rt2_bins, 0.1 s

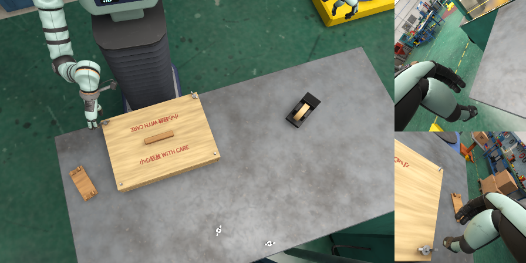R 486 -156 1033, 0 -1 -100, 93 -36 0, 35, tips 13 16 104, 18 63 105, 3 63 105. L 274 818 1152, 2 4 -100, -47 -88 -5, 35, tips 13 -15 104, 17 -63 105, 3 -63 105. Base. Camera 936 127 2091, -30 7 -95, 18 98 1

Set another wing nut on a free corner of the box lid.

0 128 128 128 128 128 128 144 128 128 128 128 128 128 128 128 128 128 128 128 128 128 128 144 128 128 128 128 128 128 128 128 128 128 139 119
